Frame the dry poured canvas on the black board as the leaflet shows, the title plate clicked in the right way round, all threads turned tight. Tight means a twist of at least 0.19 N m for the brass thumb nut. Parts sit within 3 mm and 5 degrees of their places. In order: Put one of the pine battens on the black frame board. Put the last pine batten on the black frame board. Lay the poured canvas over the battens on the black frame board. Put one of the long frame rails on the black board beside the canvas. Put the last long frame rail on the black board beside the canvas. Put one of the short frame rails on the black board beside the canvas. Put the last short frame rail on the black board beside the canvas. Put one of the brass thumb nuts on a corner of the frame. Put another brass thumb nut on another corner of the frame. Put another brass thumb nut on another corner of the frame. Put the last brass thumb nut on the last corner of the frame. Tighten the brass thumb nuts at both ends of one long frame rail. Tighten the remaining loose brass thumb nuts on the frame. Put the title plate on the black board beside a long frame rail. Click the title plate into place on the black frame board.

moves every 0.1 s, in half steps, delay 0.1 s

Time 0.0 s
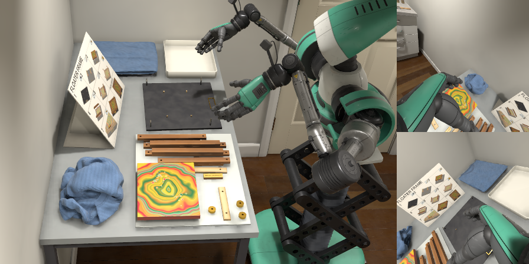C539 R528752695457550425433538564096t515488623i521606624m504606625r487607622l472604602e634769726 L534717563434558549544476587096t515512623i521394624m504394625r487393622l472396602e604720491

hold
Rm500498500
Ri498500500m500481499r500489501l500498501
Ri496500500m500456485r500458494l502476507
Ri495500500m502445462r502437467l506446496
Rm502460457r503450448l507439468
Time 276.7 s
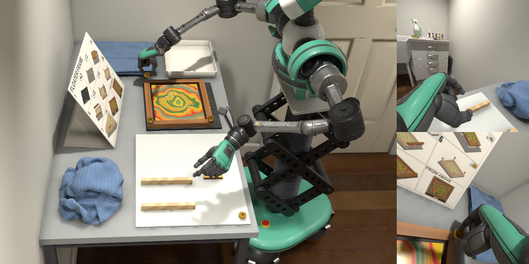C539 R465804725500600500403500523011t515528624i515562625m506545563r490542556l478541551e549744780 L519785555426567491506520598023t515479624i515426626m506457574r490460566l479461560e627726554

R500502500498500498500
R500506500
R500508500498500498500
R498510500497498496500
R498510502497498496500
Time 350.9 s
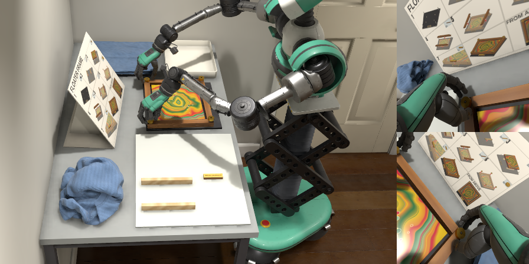C539 R465810724501600500410501456031t515524624i523570626m506569626r490540566l479539559e553745785 L474811651500600500590500543031t515476624i524430625m506431625r490460566l479461559e558760602

R500500500498424500500 L502500500498430498500e478492570
R500500500498418500500 L500500500500424500500
R500498498498422502500 L500500502500428500500
R500498498498452502500 L502500502500456498500
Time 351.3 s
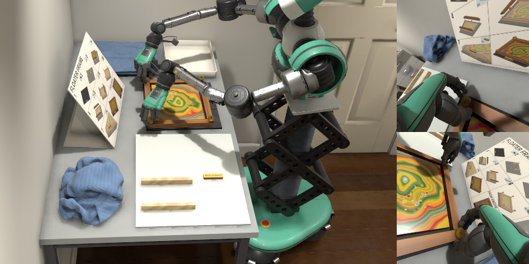C539 R465810725501600500450500414031t515524624i523570626m506569626r490540566l479539559e550748780 L473811651499600500555501584031t515476624i524430625m506431625r490460566l479461559e554759618

R500498500500482500500
hold
hold
R500500500 L500502500
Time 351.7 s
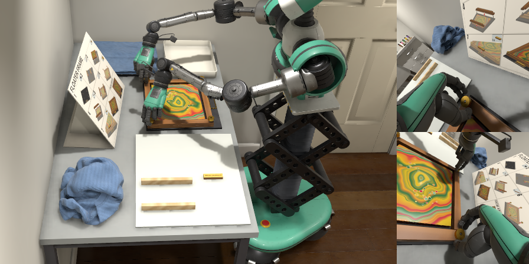C539 R465810724501600499470499405031t515524624i523570626m506570626r490540566l479539560e547749775 L474811651500600500538500593031t515476624i524430625m506431625r490460566l479461559e552758625

R500502500500502500500t500503500i500496500m500497500 Lt500498500i500503500m500503500
R500502500t500505500i500494500m500495500 L500502502t500496500i500505500m500505500
Ri500494500m500495500 L502500502500502500500t500496500i500505500
R500500500500502502500t500505500i500494500m500494500 L502500500t500496500i500505500m501505500
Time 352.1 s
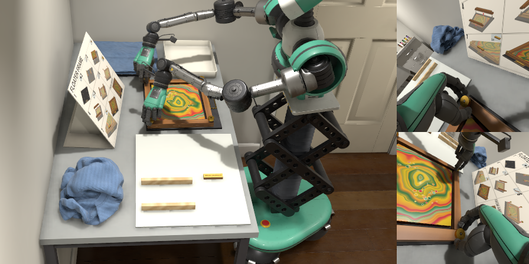C539 R465810724501600499469499405024t515527624i523566626m506566626r490540566l479539560e547749775 L474811652500600500538500592025t515474624i524433625m506434625r490460566l479461559e552758625

Rt500499500i500494500m500494500 Lt500496500i500505500m501500500
R500500500500502500500i500494500m500494500 L500500500500502500500i500503500
R500500500500506500500t500506499i500497499m500497499 L500500500500506500500t500497499i499503499m500503499
R500500502500528500500t501518495i499494497m500494496r500500498l500500498e511488523 L500500500500528500500t501488497i498507498m499509497r500499498l500500498
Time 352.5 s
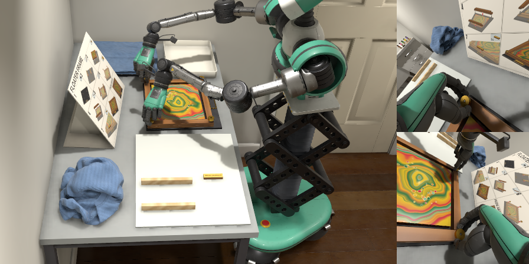C539 R465810724500600499467499406020t515526625i524560626m506561626r490540566l479539560e547749776 L474811651500600499540500592020t515471624i524436626m507435625r490460566l479461559e553758624

R500500502500552500500t502527491i498491496m499491495r500500497 L500498500500552500500t501483495i498509497m499511496r500500497
R500498502500564500500t503527490i498489496m499488494r500500497l501500497 L502498500500564502500m499509497l501500497
R500498500500568500500i498488496m499487494r500500497 L500498502500568502500t500483495i499509498m500509497r500500497e517504425
R500498500500570500500t502525491i498487495r500500497l501500498 L500498502500570500500t500482494i499509497m500510496r500500497l501499498
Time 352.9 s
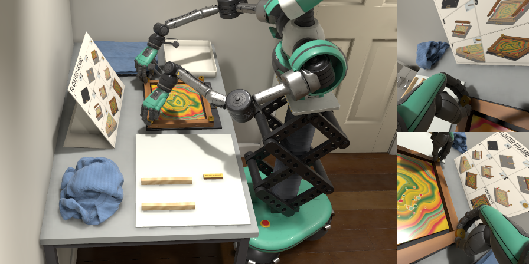C539 R465810724500600500439500421017t515530624i524561625m506562625r490540563l479539557e551747782 L474811651500600499567501574017t516470624i524438625m506437625r490460564l479460557e555761614

R500498500500564500500r500500497l500500498 L500498500500564500500t501480493i498511497m500511496r500500497l500500498
R500498500500540500500r500500497l500500498 L502498500500540500500r500500497l500500498
R500498502500516500500 Lt501479493r500500497l500500498
R500498502t504525491r500501497l500501498 Lt500478492i498511496m500511495r500499497l500499498
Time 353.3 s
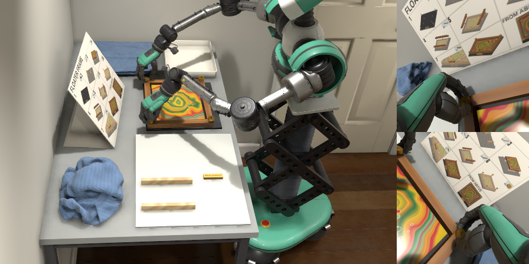C539 R465810724500600500411500454016t514530624i524560625m506562625r490540560l479540554e553744785 L474811651500600498592501538016t516469624i524438626m506438625r490460560l479460554e558761602

hold
R500498502500504500500 L500498500502504500500r500499498l500499498
R500498502500528498500r500501499l500501498 L500498500502528500500
R500498502500552498500 L500498502500552500500e515490461
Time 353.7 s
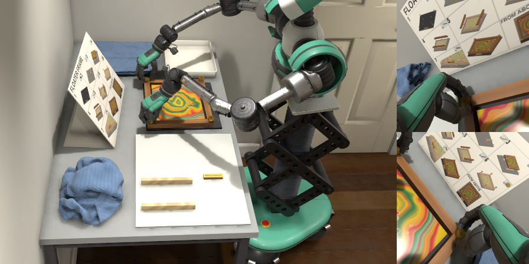C539 R465810724500600499409500458016t515530624i524560625m506562625r490541557l479541552e553744785 L474811651500600499594500535016t516469624i524439626m506438625r490459557l478459552e559761601

R500498502500562500500 L502498500500562502500r500499499l500499499
R500498502500564500500t504525491r499501499 L502498500500564502500t501477492i498511496m500512495
R500498502500566500500e480504475 L500498500500564500500t501476491i498512496r500498499
R500498502500562500500 L500496500500560500500
